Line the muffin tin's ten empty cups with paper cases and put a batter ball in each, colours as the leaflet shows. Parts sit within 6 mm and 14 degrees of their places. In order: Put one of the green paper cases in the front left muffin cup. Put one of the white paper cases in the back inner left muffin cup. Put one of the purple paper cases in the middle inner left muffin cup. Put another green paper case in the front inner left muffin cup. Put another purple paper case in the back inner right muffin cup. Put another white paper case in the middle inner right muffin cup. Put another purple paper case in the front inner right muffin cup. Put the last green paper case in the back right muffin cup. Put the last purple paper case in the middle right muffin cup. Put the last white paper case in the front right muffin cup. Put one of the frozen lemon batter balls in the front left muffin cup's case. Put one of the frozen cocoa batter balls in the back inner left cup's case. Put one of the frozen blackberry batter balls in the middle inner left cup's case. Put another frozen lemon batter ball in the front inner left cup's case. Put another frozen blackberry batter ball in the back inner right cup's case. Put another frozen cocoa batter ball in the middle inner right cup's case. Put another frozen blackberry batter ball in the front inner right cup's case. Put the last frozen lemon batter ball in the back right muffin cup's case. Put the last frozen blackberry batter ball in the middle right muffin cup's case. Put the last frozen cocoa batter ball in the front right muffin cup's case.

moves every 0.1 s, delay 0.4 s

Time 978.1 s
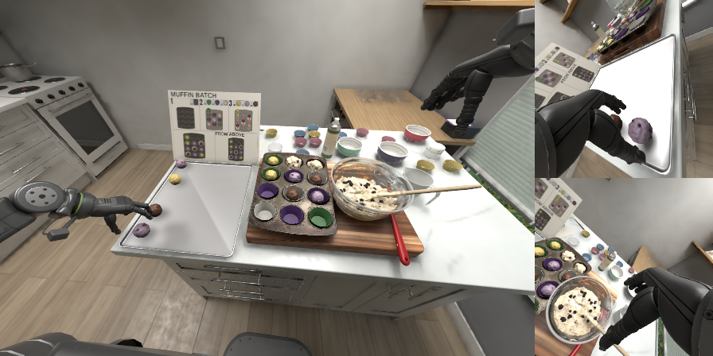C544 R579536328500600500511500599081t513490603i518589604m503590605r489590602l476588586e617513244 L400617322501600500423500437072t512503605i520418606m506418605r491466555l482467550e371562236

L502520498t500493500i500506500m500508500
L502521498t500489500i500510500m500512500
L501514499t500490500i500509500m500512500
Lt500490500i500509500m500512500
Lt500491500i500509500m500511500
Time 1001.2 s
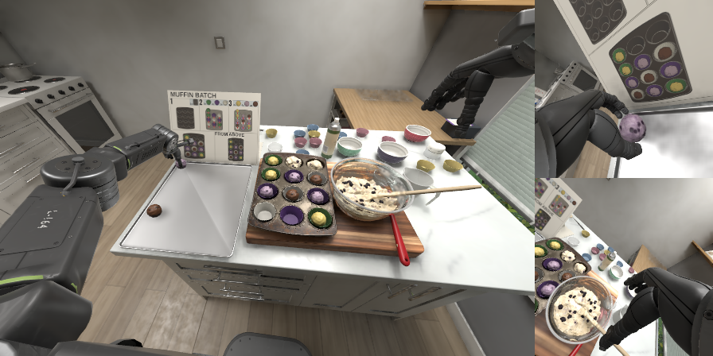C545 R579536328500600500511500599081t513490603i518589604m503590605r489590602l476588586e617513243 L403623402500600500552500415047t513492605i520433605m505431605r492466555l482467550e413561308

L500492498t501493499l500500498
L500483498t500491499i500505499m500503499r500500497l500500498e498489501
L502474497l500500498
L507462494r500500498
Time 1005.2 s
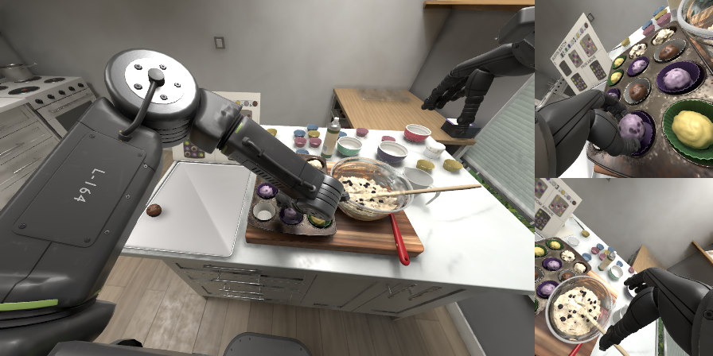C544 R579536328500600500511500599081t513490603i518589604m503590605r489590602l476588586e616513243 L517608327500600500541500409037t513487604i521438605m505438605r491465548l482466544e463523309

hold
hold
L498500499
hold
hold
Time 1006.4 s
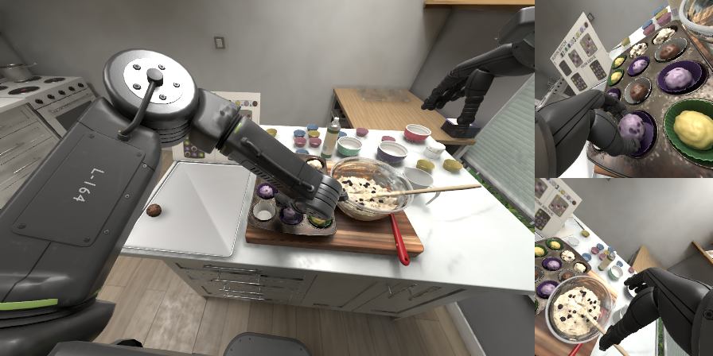C544 R579536328500600500511500599081t513490603i518589604m503590605r489590602l476588586e616513243 L516608327500600500541500409037t513487604i520437605m505438605r491465548l482466544e462523309

L490489500t500510500i500489500m500488500r500502503l501502502e493487496
L480488501t500514500i500485500m500484500r500502503l500501504e489477492
L464490503t500510500r500502503e478472490
L451492504500501500500r500500502l500500502e465476492
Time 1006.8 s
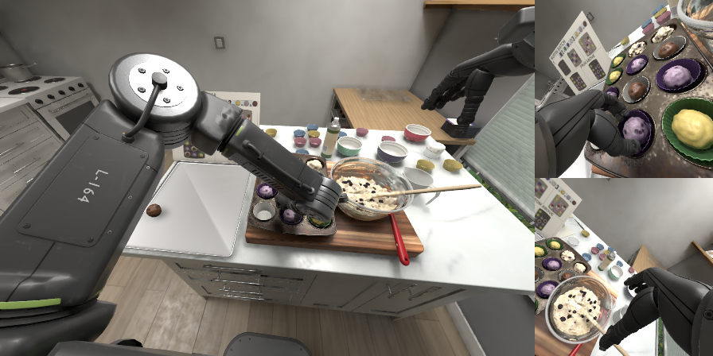C544 R579536328500600500511500599081t513490603i518589604m503590605r489590602l476588586e616513243 L517609327500600500541500409041t513489604i520435605m505436605r491465548l482466544e463524309

L441495505500502500500r500500502l501501502e451483495
L436497506499502500500e445488495
L434499506499502500500i499500500r500500502e442492492
L433500506l500500501e440494488
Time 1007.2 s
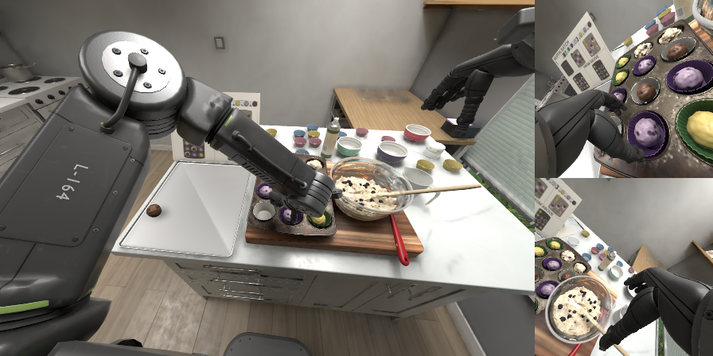C544 R579536328500600500511500599081t513490603i518589604m503590605r489590602l476588586e616513243 L511606328500600501540501409069t513502605i521420605m505420605r491467552l482467547e459518307

L433500506500502500500e439497484
L433499506500502501500e432506482
L433499505500502501500l500499501e423519478
L433500506500502501500e420530473
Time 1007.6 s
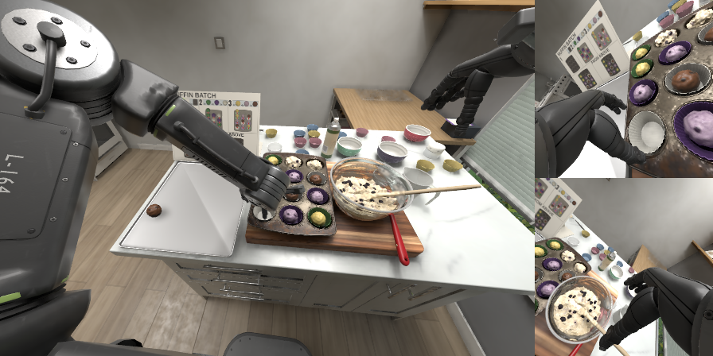C544 R579536328500600500511500599081t513490603i518589604m503590605r489590602l476588586e616513243 L490605331501600500538500408072t513503604i520419605m505419605r492467554l482468549e441512305

L433501506500502500500e418540464
L433501506500502500500e421548455
L434501506500502500500e427556448
L433500506e437559442
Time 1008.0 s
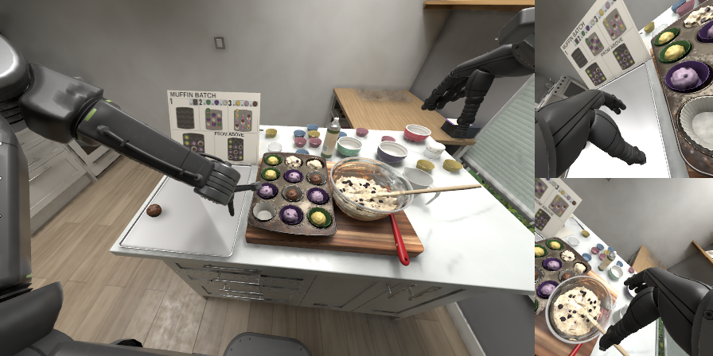C544 R579536328500600500511500599081t513490603i518589604m503590605r489590602l476588586e616513243 L468604333501600500536500407072t513503604i520419605m505419605r492467555l482468550e417514299

L433500506500501501500e451558441
L433501506500502501500e462554441
L433503506e473545446
L434506506501502501500
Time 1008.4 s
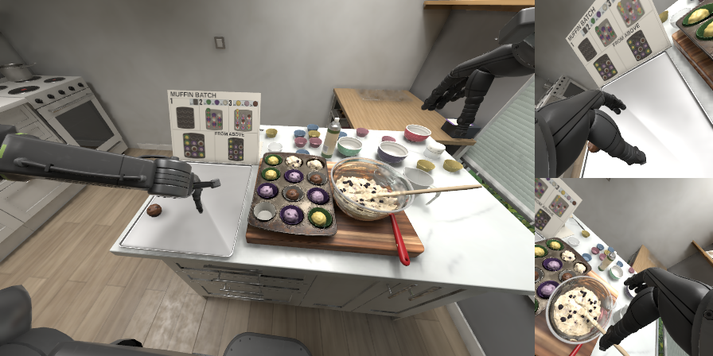C544 R579536328500600500511500599081t513490603i518589604m503590605r489590602l476588586e617513243 L445604336501600500533499406072t513503604i520419605m505419605r492467555l482467550e389529284

L440513505
L450520504501502501500
L465525502
L480525501
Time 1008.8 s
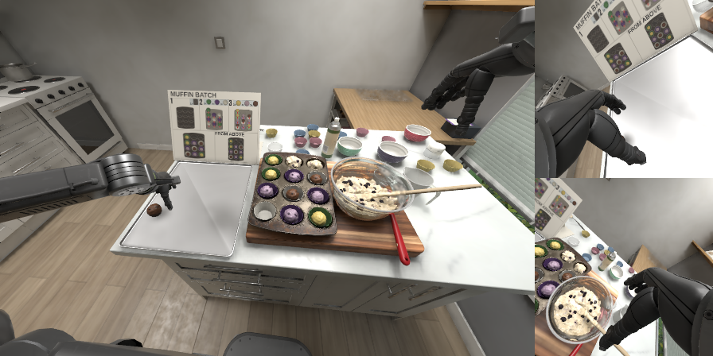C544 R579536328500600500511500599081t513490603i518589604m503590605r489590602l476588586e617513244 L423605338501600499531499405072t513503604i520419605m505419605r492467555l482467550e375548264

L491520500
L497513499
L500506499
hold
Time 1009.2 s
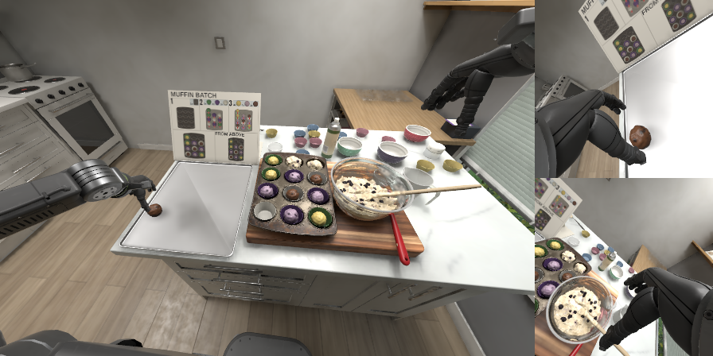C544 R579536328500600500511500599081t513490603i518589604m503590605r489590602l476588586e617513244 L404611340501600500529499404072t513503604i520419605m505419605r492467555l482467550e372555253

hold
hold
hold
hold
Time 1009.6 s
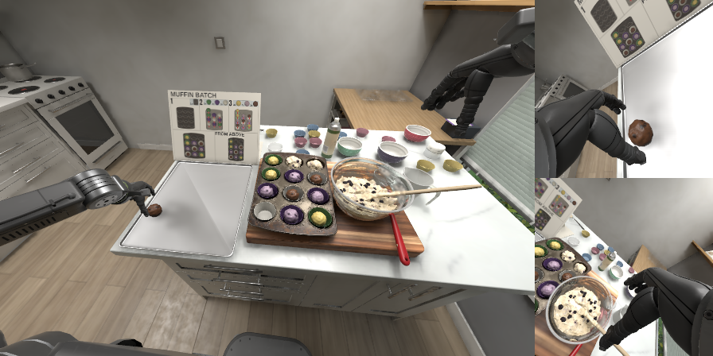C544 R579536328500600500511500599081t513490603i518589604m503590605r489590602l476588586e617513244 L402617340500600500528500404072t513503604i520419605m505419605r492467555l482467550e372556253

L502499499
hold
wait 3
L500511498t500494500i500506500m500506500
L499521497t500489500i500511500m500511500
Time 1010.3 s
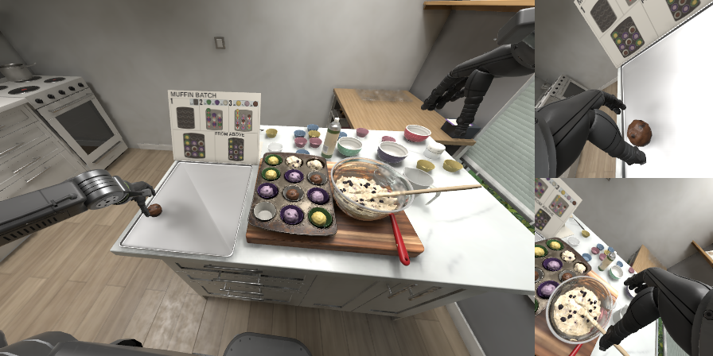C544 R579536328500600500511500599081t513490603i518589604m503590605r489590602l476588586e617513244 L402617341500600500529500404072t513503604i520419605m505419605r492467555l482467550e372555254

L499521497t500488500i500512500m500512500
L500514498t500489500i500512500m500512500
Lt500489500i500512500m500512500
Lt500490500i500505500m500505500
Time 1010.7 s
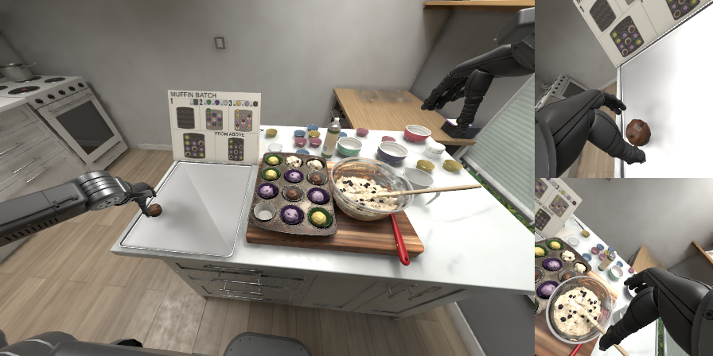C544 R579536328500600500511500599081t513490603i518589604m503590605r489590602l476588586e617513244 L402619340500600500529500404066t513500605i520422605m505422605r492467555l482467550e372555254

Lt500502500i501500500m500505500
Lt500498499i500502499m500501499l500500499
L500497499t500494499i500505499m500503499r500500498l500500498
L500493499t500492499l501500498
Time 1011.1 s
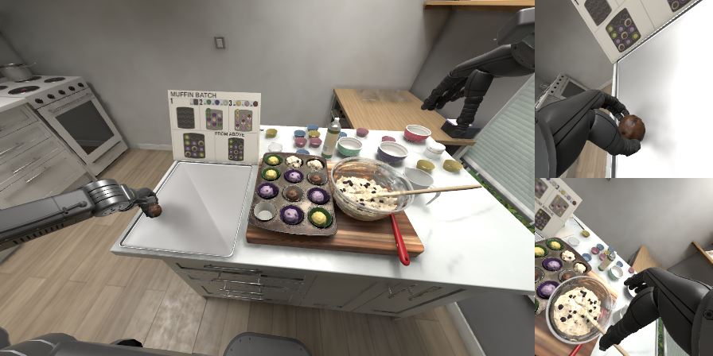C544 R579536328500600500511500599081t513490603i518589604m503590605r489590602l476588586e617513244 L402624340500600500528500404038t513488605i520436606m505437605r492467555l482467550e372555255

L500484499t500492499m500503499r500500497l501500498
L502475499t501492499i499505499l501500498
L508464498m500504499r500500498l500500498
L516457497i499505500r500500498l500500498
L530457496
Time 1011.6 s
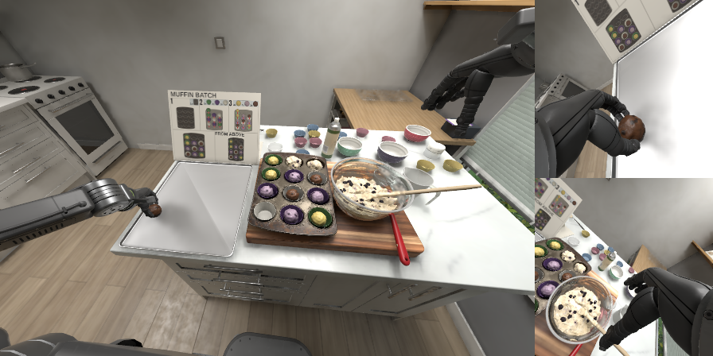C544 R579536328500600500511500599081t513490603i518589604m503590605r489590602l476588586e617513244 L402623340500600500529500404038t513488604i520437605m505437605r492467554l482467549e372555255

L544462495
L555473494r500499498l500499498
L562484493
L566492492
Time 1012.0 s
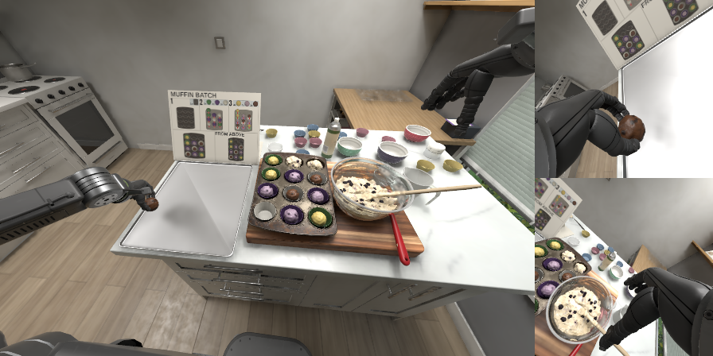C544 R579536328500600500511500599081t513490603i518589604m503590605r489590602l476588586e617513244 L404612340500600500529500404037t513487604i520437605m505438605r492467551l482467546e372555253

L567497492
L566499492m500503500r500499499
L567499492e538472558
L567499491e547461557
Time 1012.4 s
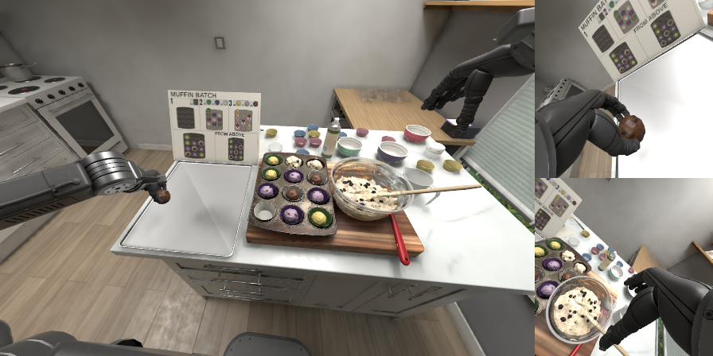C544 R579536328500600500511500599081t513490603i518589604m503590605r489590602l476588586e617513244 L421602338500600500529500404037t513487604i520437606m505438605r492466549l482466544e374550262

L566499491e558454554
L565499492e567450548
L565499492e576451541
L565499492500501500500e583453532
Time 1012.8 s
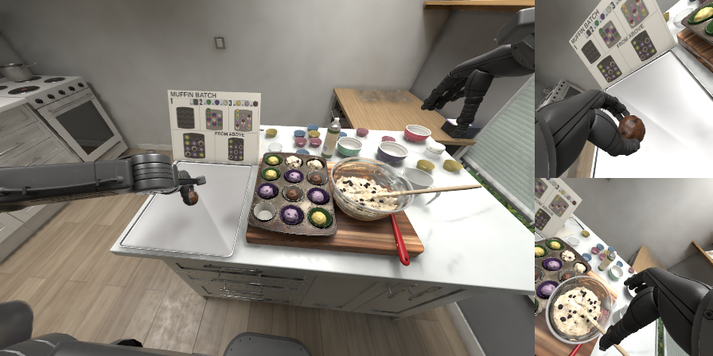C544 R579536328500600500511500599081t513490603i518589604m503590605r489590602l476588586e617513244 L444601336500600500529500404037t513487604i520437606m505438605r492465548l482466544e383543281

L564501492e583463524
L560503492e579472516
L554506493e569486512
L542510494e552498510
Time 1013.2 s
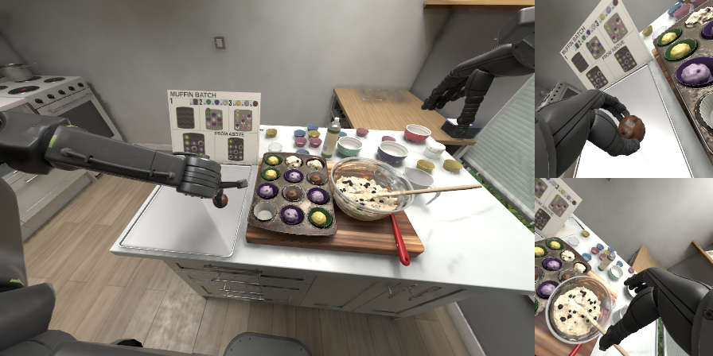C544 R579536328500600500511500599081t513490603i518589604m503590605r489590602l476588586e616513243 L467601333500600500529500404037t513487604i520437606m505438605r492465548l482466544e405526298

L530514495e536507510
L517513497
L507510498
hold
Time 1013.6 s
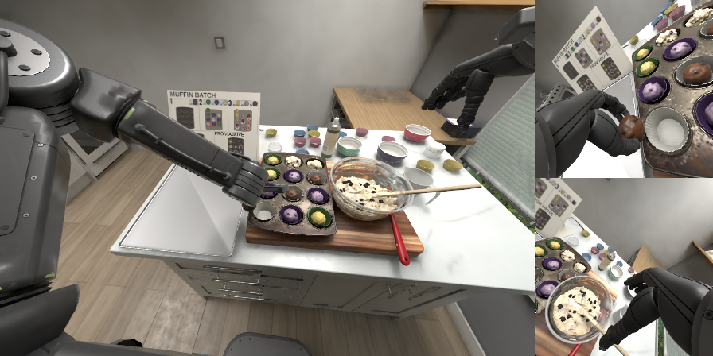C544 R579536328500600500511500599081t513490603i518589604m503590605r489590602l476588586e616513243 L488603331499600500528500404037t513487604i520437606m505438605r492465548l482466544e432515305

hold
hold
hold
hold
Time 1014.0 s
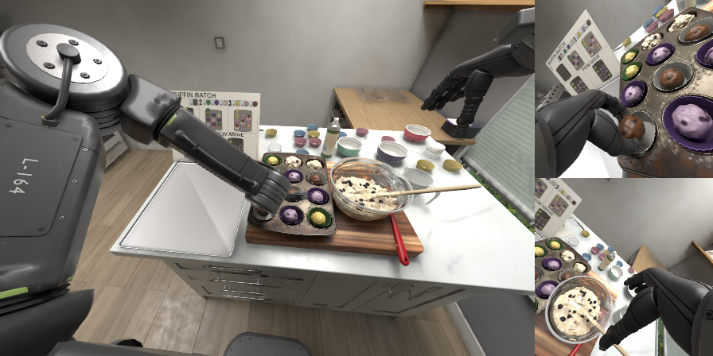C544 R579536328500600500511500599081t513490603i518589604m503590605r489590602l476588586e616513243 L496607330500600500528500404037t513487604i520437606m505438605r492465548l482466544e442518308

hold
L497500500
hold
hold
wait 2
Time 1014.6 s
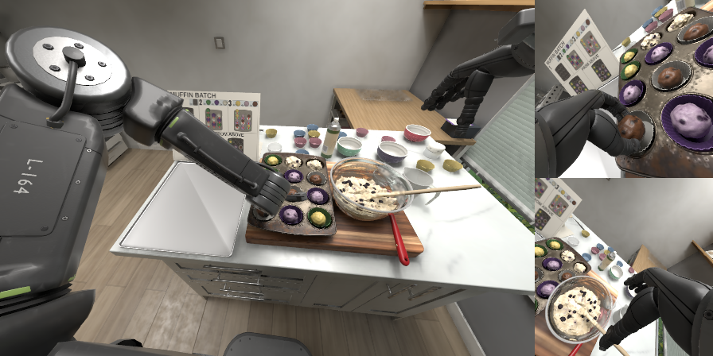C544 R579536328500600500511500599081t513490603i518589604m503590605r489590602l476588586e616513243 L496608330500600500528500404037t513487604i520437606m505438605r492465548l482466544e442518308

L499502500t500496500i500502500m500502500
L499505501t499500500i500501500m500501500
Lt500501500i500499500m500499500
Lt500501500i500498500m500498500
L499497499t500502500i500497500m500497500
L499492499t500505500i500493500m500493500r500500502l500500501
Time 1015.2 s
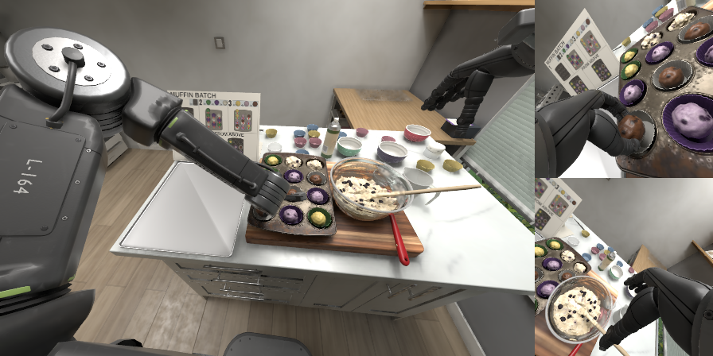C544 R579536328500600500511500599081t513490603i518589604m503590605r489590602l476588586e616513243 L496608330500600500528500404037t513487604i520437606m505438605r492465548l482466544e442518308

L499484499t500510500i500489500m500489500r500501503l501502502
L497476499i500490500m500489500l500501505
L492465501t500505500l500501504e484480486
L485458504t500501500r500500502e479471479
